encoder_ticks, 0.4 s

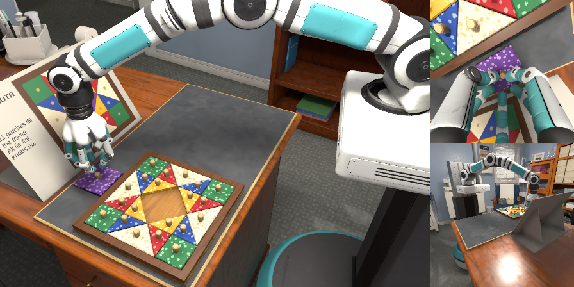R joints -17 66 53 0 61 19, 740 207 86, -1 0 -100, 100 -4 -1, 28, tips 0 -22 146, 21 -7 146, 13 18 147, -13 18 146, -21 -7 147. Torso joints 686. Base. Camera 241 770 704, 23 -74 -63, -95 -30 1
1856,2796,2655,2049,2744,2264,28,0,-22,146,21,-7,146,13,18,147,-13,18,146,-21,-7,147,686,0,0,2048

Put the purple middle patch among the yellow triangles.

1857,2805,2646,2047,2742,2264,29,0,-22,146,20,-7,146,13,18,147,-13,18,146,-21,-7,147,686,0,0,2048
